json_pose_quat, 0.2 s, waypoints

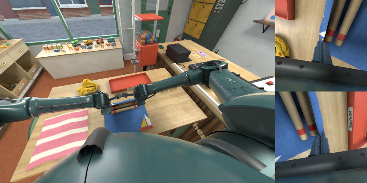R 469 -156 849, 48 -4 -88, 88 -5 48, 2. L 480 41 850, 46 -2 -89, -88 6 -46, 2. Base. Head -20 48. Camera 103 -27 1360, 63 -23 -74, -34 -94 0
{"right": {"position": [0.469, -0.156, 0.849], "rotation": [0.183, 0.705, 0.665, 0.164], "gripper": 0.002}, "left": {"position": [0.480, 0.041, 0.850], "rotation": [0.165, -0.665, 0.708, -0.173], "gripper": 0.002}, "base": [0.000, 0.000, 0.000], "head": [-0.350, 0.839]}

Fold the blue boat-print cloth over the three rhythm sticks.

{"right": {"position": [0.457, -0.155, 0.844], "rotation": [0.223, 0.694, 0.655, 0.201], "gripper": 0.001}, "left": {"position": [0.466, 0.041, 0.844], "rotation": [0.202, -0.653, 0.698, -0.215], "gripper": 0.000}, "head": [-0.359, 0.839]}
